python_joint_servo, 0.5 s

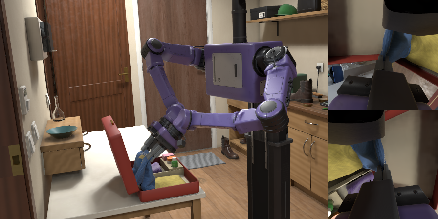R joints 109 8 36 112 -124 -74 76, 520 -80 166, 74 -7 -67, 65 -17 74, 6. L joints 50 36 100 107 -147 -65 -6, 548 25 167, 68 -31 -66, -65 17 -74, 5. Torso joints 807. Base. Camera 1125 1207 619, -47 -86 -20, -87 49 -7
right.servo_j([1.899, 0.133, 0.636, 1.962, -2.156, -1.293, 1.324])
right.gripper.move(0.006)
left.servo_j([0.871, 0.625, 1.754, 1.871, -2.571, -1.133, -0.109])
left.gripper.move(0.005)
torso.move(0.807)
base.move(0.000, 0.000, 0.000)

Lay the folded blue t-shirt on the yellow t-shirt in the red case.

right.servo_j([1.893, 0.117, 0.641, 1.991, -2.144, -1.338, 1.368])
right.gripper.move(0.004)
left.servo_j([0.855, 0.653, 1.744, 1.918, -2.595, -1.149, -0.080])
left.gripper.move(0.004)
